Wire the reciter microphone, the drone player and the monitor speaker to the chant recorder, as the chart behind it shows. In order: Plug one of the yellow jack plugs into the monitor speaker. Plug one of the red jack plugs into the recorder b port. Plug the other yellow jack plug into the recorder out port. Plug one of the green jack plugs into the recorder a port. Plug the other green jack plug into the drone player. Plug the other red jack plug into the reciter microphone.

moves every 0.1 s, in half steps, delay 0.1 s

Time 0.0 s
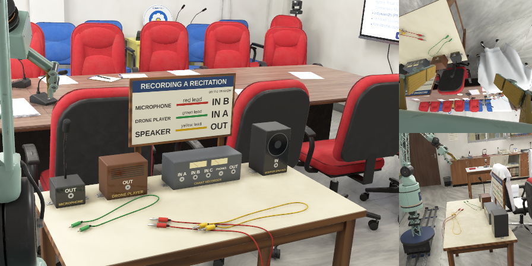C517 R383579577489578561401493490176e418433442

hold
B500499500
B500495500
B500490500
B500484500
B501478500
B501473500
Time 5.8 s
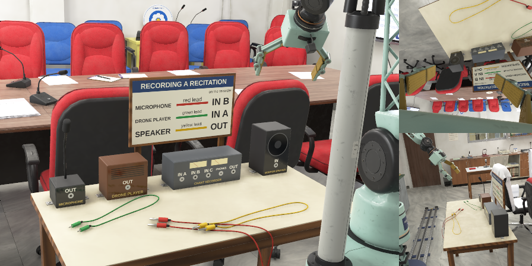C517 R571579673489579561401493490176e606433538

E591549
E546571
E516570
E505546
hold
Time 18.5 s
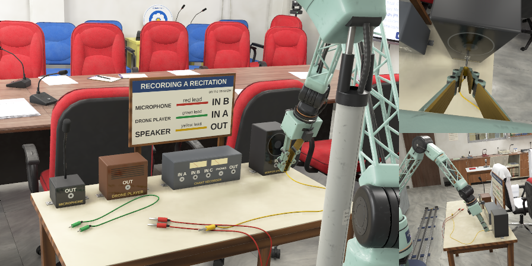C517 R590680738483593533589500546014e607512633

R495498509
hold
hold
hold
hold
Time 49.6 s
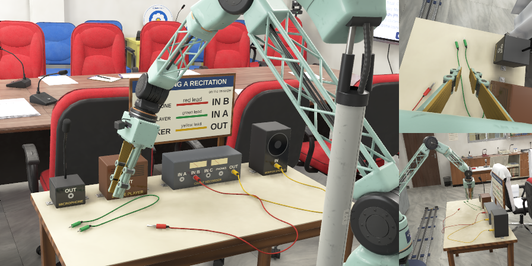C517 R435671639472594480444500583028e525514596

R410502435499460504500
R415502439499462504500
R424508446499468504500
R445516462497476503500
R466518476497486503500
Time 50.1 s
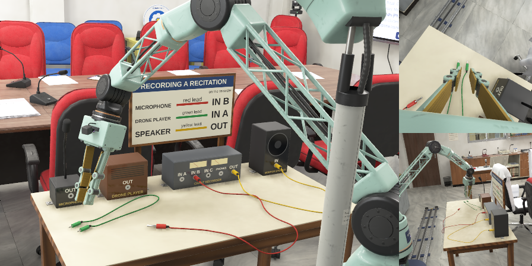C517 R414673624480594472420501560028e510524592

R484516490499494504500
R495508496
R500502500
hold
hold
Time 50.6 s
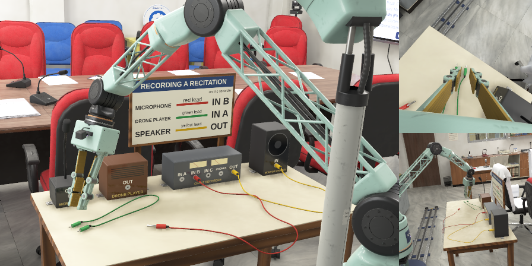C517 R413675623479593471419500559028e508526593

hold
R499514502500502500500
R499528502500504500500
R497546501500506500500
R497552501500506500500
R497550501
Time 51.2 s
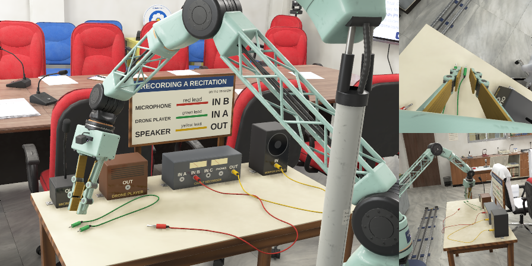C517 R412681623478593471421500561028e506530594

R499536502
R500520500
R499512502
R500504500
hold
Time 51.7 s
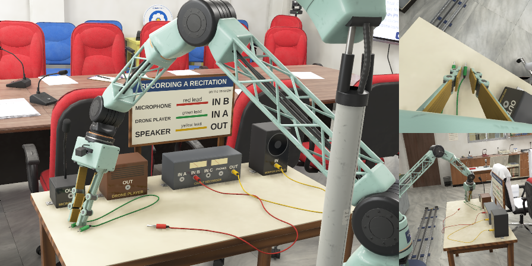C517 R412688624478593472422500562028e504533596

hold
R500500500500500500472
hold
hold
hold
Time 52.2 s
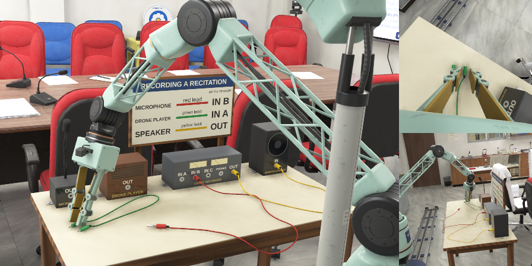C517 R412688624478593472422500562015e504533596

hold
hold
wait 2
R500488500
R504476501500502500500
R512462508503508499500
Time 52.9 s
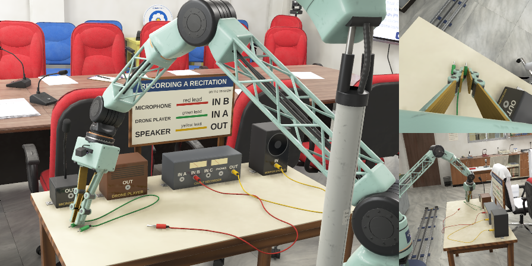C517 R412687624477593472422500562011e505531595

R522458516503514497500
R536464525505524493500
R548478534505532491500
R556492539508536490500
R560496540508536490500
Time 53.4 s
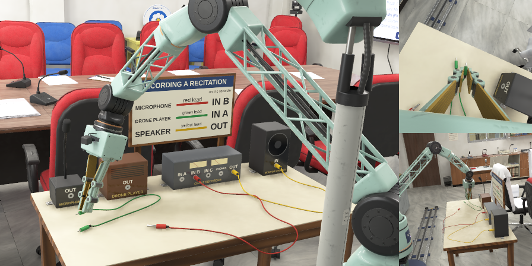C517 R421679629476595479436500577011e514521593

R558496539508538488500
R560498542506538487500
R560498542506540487500
R561498543504540489500
R560496540503540491500
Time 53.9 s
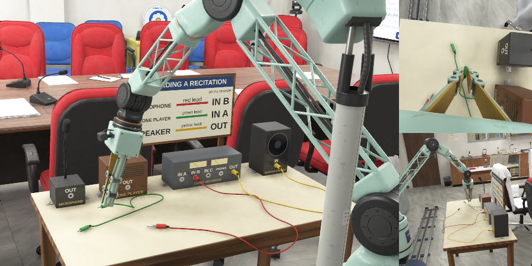C517 R436679640478597492466501594011e522514593

R561498543503540491500
R561496543503540492500
R561498543503540492500
R561498543502540494500
R561496543501540496500
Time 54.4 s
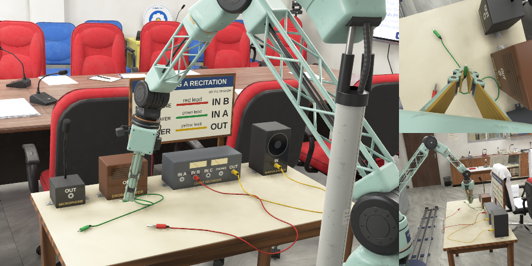C517 R452678651482598500502500600011e530510595

R561496543501540498500
R562496541502540501500
R562500541501540503500
R561498543503540503500
R561496543503540503500
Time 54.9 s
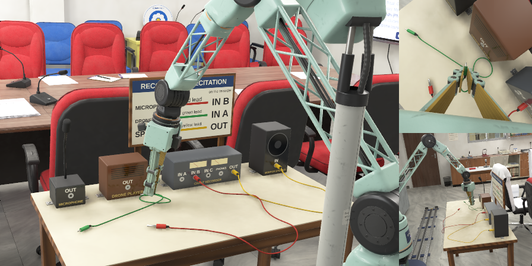C517 R470677663481598507540501592011e539506599

R562496541504540501500
R560496542505540504500
R560498542507538505500
R560496542509538505500
R558496539509538505500
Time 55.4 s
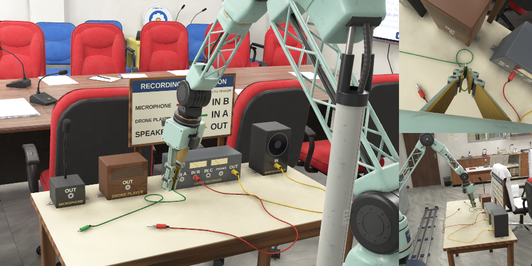C517 R486676673480596518569501572011e548502600

R555498536509538505500
R553500537509536503500
R542504538509530503500
R528510541508524501500
R513516541506516500500
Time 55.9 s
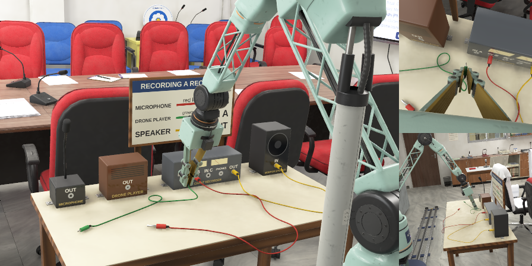C517 R497676682481594529586501551011e552501602

R500520536503508499500
R493514525503504499500
R494508517
hold
hold
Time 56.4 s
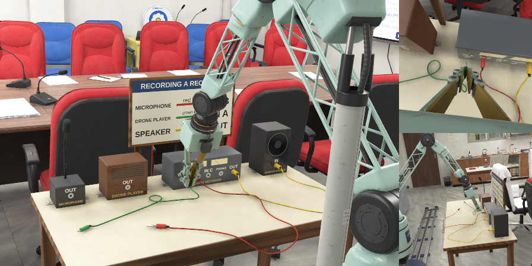C517 R497680689484593532589500545011e550505606

hold
hold
R495502507
R494500513
R492502516
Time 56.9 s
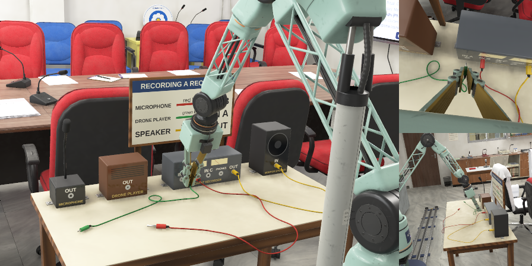C517 R496680690484593532589500545011e550505607

R492500516
R492500516
R493498514
R494498511
R495500509
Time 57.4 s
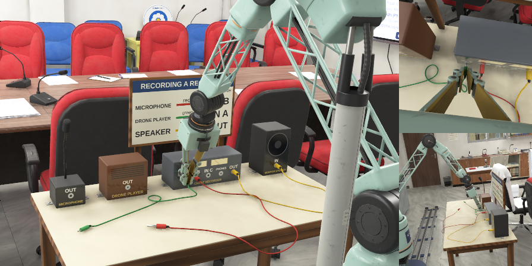C517 R495680694484594532589500545011e549507608

hold
hold
hold
hold
R495500507
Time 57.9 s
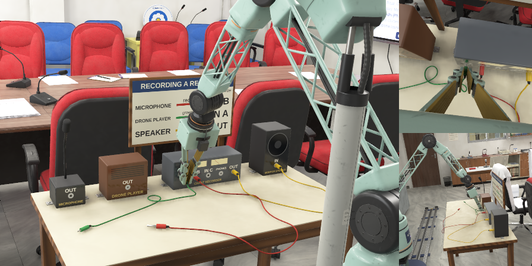C517 R494680694484593532589500545011e549507609

R493498514
R492498518
R489498519
R489500519
R494500511
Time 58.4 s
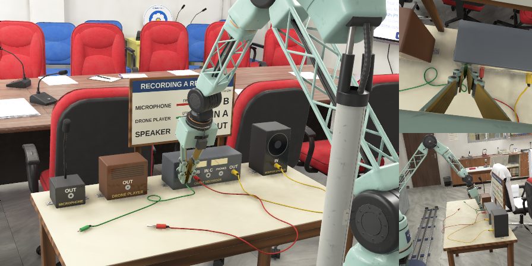C517 R493680696485594530589500545011e548509610

R498500506
R500498500
R500498500
hold
R502500501
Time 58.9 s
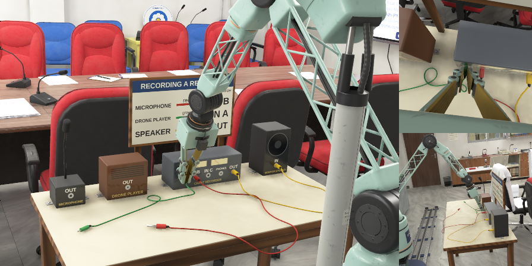C517 R493680696484594531589500545011e549508609

hold
hold
R499498504
R497500508500500500517
hold
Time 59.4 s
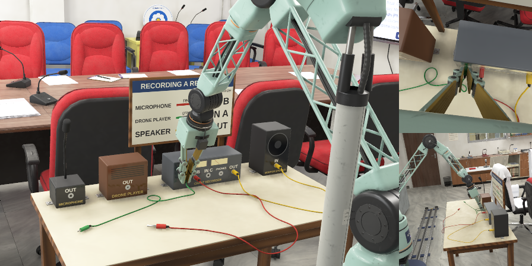C517 R493680696483594531589500546013e549508610

R499500504
hold
hold
hold
hold
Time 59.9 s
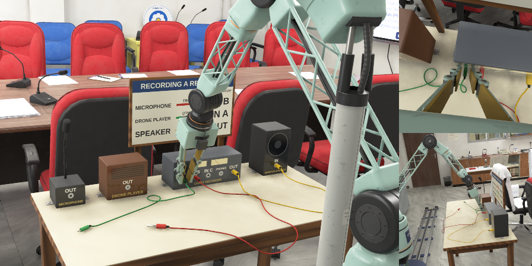C517 R493680696483593532589500546028e549508610

hold
hold
R504494495
R505486491
R507472481500498500500
R503464473500496500500
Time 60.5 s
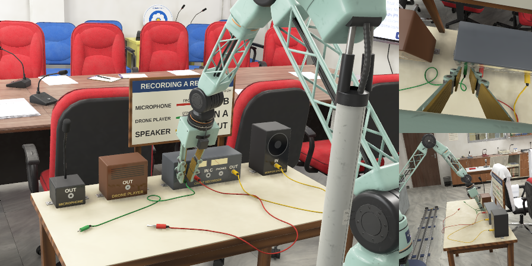C517 R494676694483593532589500547028e550506607

R492464461500488500500
R477476456500478500500
R463488453498470499500
R454496450498464499500
R448498450498462499500
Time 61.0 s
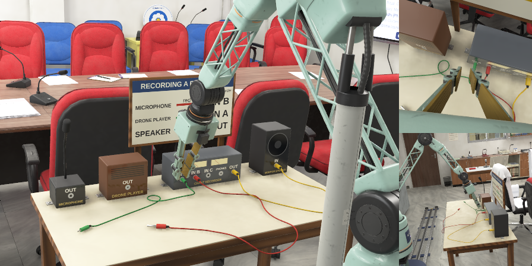C517 R488671683477593529578500563028e551500600

R448498448498462499500
R448500450497460501500
R446500447497460501500
R446498449499460504500
R446498447499460504500
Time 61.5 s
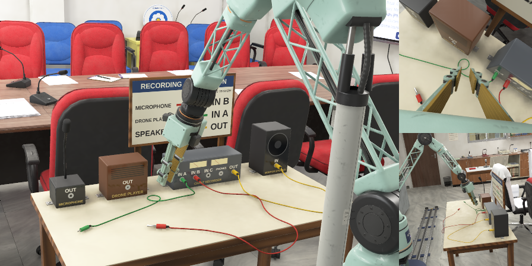C517 R473671669469593519549499587028e547500597

R448498450497460503500
R444500447497460501500
R446498447497460501500
R446500447497460501500
R448500450497460503500
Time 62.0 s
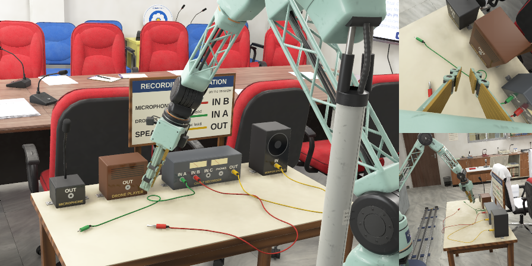C517 R459671655465593507516499599028e542502594

R448500448497460503500
R448500448497460503500
R446500447497460501500
R448502448497460501500
R448500448497460501500
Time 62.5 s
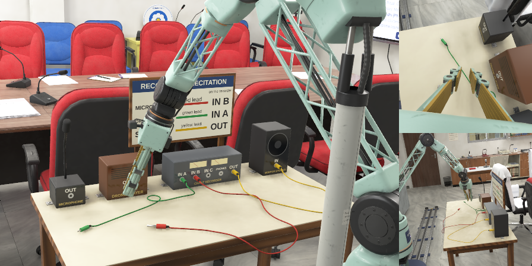C517 R447671643465593495484499599028e535505593

R448500448497460503500
R448500448497460503500
R448500448497460503500
R448500448497462501500
R448502448497462501500
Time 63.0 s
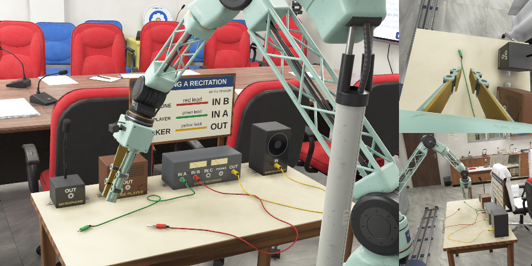C517 R433671630469593482450500587028e525510591

R448500448499462502500
R453504452499464504500
R460508456497468501500
R470514471497478501500
R479518480497486501500
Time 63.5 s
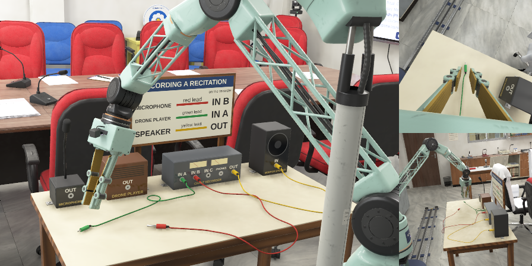C517 R422672618476593473427501568028e515517589

R493516491
R496508499499498504500
R500502500
hold
hold
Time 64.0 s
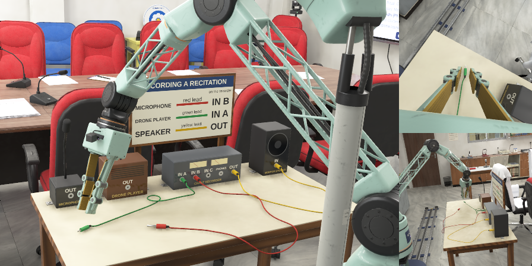C517 R421675617475593472425500566028e514518589

hold
R497512501500498500500
R497528501500496500500
R496546501500494500500
R497554501500492500500
R497548501
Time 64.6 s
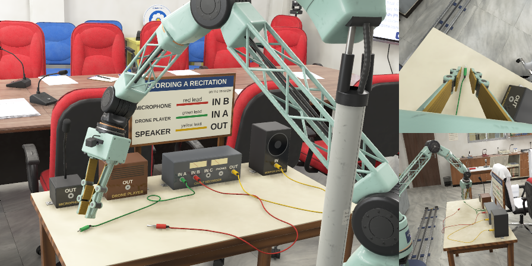C517 R420683617477593471422500563028e510524592

R498538499
R500520500
R500512500
hold
hold
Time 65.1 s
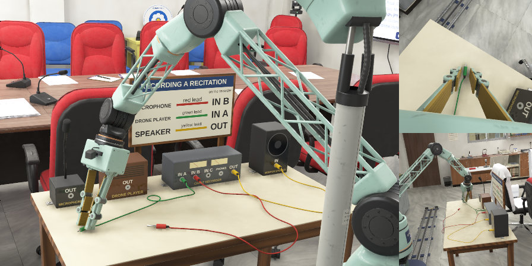C517 R420688617477593470422500562028e508527594

hold
R500500500500500500472
hold
hold
hold
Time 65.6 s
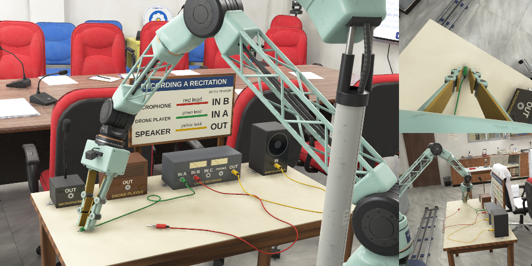C517 R420688617477593470422500562012e508527594

hold
hold
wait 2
R500488500
R501476503
R504462506501506498500
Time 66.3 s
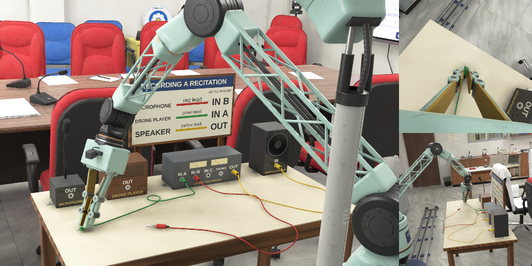C517 R420685618477593471422500562011e509526593

R507458511501514498500
R514464515503524497500
R519480524504532495500
R522492527504536495500
R521496531504538495500
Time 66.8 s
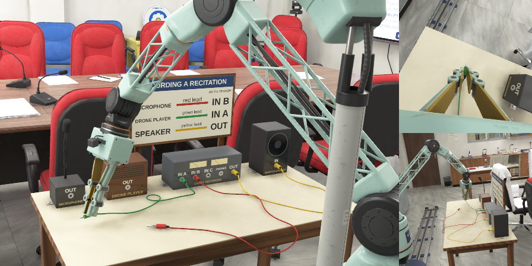C517 R424679622473594478438501578011e515518590

R522496529504538495500
R522496529505540493500
R522498527505540493500
R522498529504540495500
R524496529503540497500
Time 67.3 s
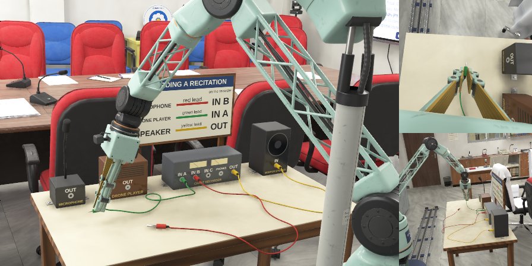C517 R430678631471595491473501596011e520513589

R522496529501540496500
R522498527501538496500
R524498529502538494500
R524496529501540496500
R524496529501540498500
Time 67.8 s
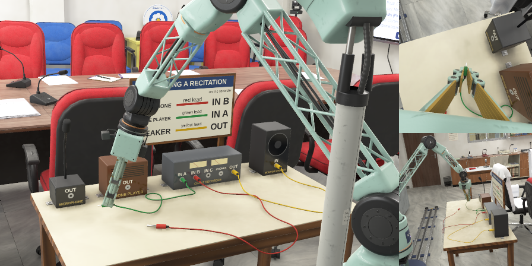C517 R436678637472596500505501600011e523510588

R524498529503540499500
R524496529502540501500
R522498529502540501500
R524498528502540501500
R522498529504540501500
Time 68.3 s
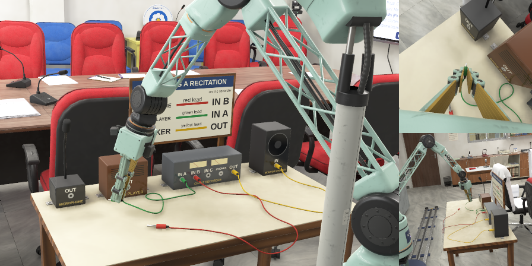C517 R442677646473596511543501590011e526508587

R522496529504540501500
R522496529504540501500
R524496529504540501500
R522496527506538502500
R521498526506536502500
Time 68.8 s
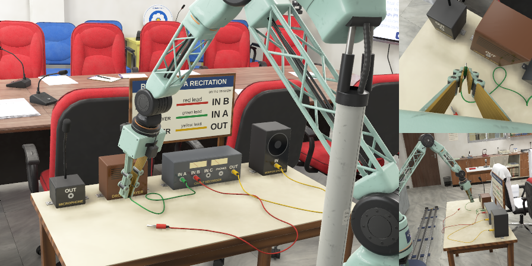C517 R447676652475595522569501572011e528506586

R521500526506536502500
R520500528506536500500
R515502531506532500500
R507508534506526500500
R498516535504518499500
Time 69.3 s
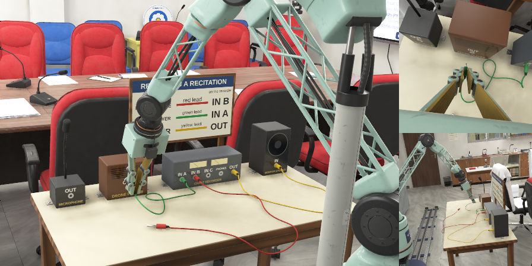C517 R452677660481593531587501550011e526507587

R491518533502510501500
R490514524502504501500
R493510514
R498502506
hold
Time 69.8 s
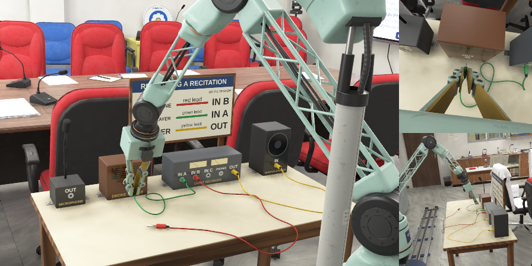C517 R450680665483593533589500546011e524511590

R500500500
hold
hold
R499500504
R494500511
R493500514
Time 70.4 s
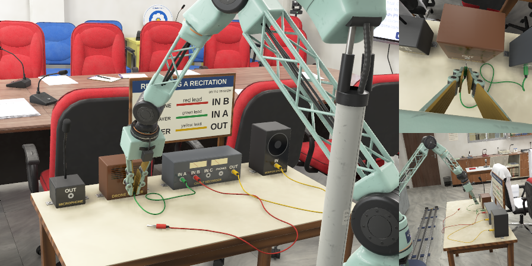C517 R450680666483593533589500546011e523511590

R492500518
R492500516
R493502514
R495500513
R497500509
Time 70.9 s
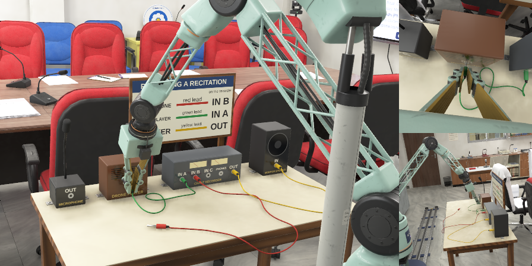C517 R448680670483593533589500546011e523513592

R497500508
hold
R499500504
hold
hold
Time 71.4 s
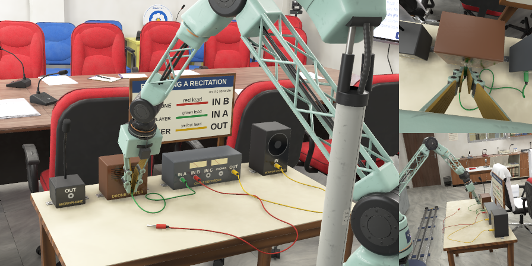C517 R447680670483593533589500546011e523513593

R498498506
R494498511
R492498516
R489498519
R489500519
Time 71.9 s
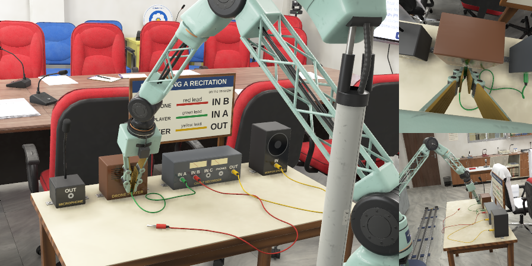C517 R446680672484593532589500546011e522514594

R493500514
R497498508
R499498502
R501498498
hold
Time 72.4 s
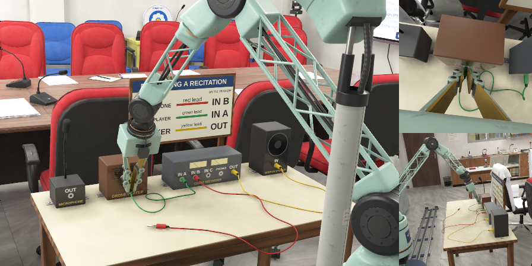C517 R446680672483593533589500546011e522514594

hold
R498498506
R497498509500502500517
R498498506
R499500504
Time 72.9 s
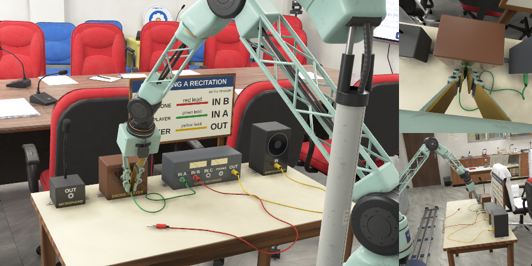C517 R446680672483593533589500545012e522514594

R499500502
hold
hold
hold
hold
